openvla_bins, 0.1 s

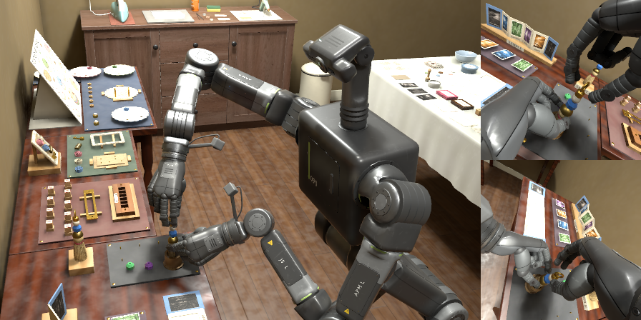R -161 138 1301, -4 88 48, -20 46 -86, 26, tips 15 26 124, 24 67 126, 6 68 125, -10 40 66, -21 39 60. L -162 207 1338, -72 17 68, 59 -37 72, 8, tips 15 -31 124, 15 -64 125, 6 -45 62, -10 -43 56, -22 -42 51. Base. Camera 1708, 4 -87 -48

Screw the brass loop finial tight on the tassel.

128 128 128 128 130 129 41 128 128 128 128 128 128 128 128 128 128 128 128 128 128 128 128 128 128 128 128 128 0 128 128 128 128 128 128 128 128 128 128 128 128 128 128 128 128 128 128
